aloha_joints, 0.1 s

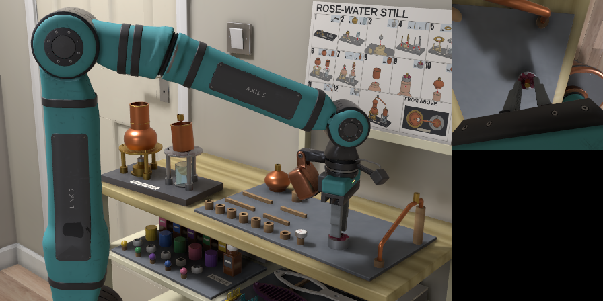R joints 34 -5 117 0 68 -149, 495 -289 48, 0 0 -100, -91 -42 0, 26. Camera -443 -1133 598, 58 76 -29, 80 -61 0
[0.588, -0.085, 2.039, 0.002, 1.188, -2.597, 0.23]

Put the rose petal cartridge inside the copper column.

[0.586, -0.085, 2.041, 0.000, 1.183, -2.595, 0.23]
